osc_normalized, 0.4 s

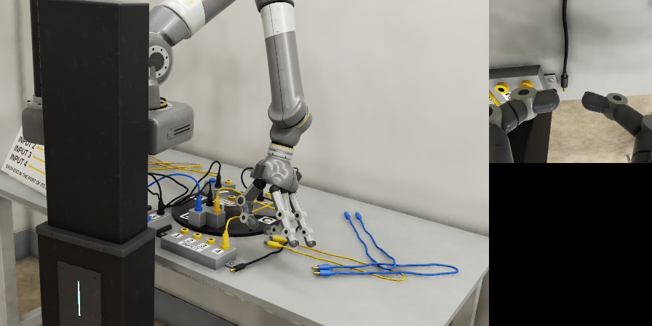R 140 -282 90, -29 8 -95, -35 -94 3, 24, tips 0 -25 158, 30 125 157, 0 23 160, -30 122 159. Base. Camera -1023 -729 636, 88 38 -30, 41 -91 6

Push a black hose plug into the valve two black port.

[0.049, 0.016, -0.179, 0.010, 0.014, -0.016, 0.68, 0.000, 0.000, 0.000, 0.000, 0.000, 0.000, 0.000, 0.000, 0.000, 0.000, 0.000, 0.000, 0.000, 0.000, 0.000]
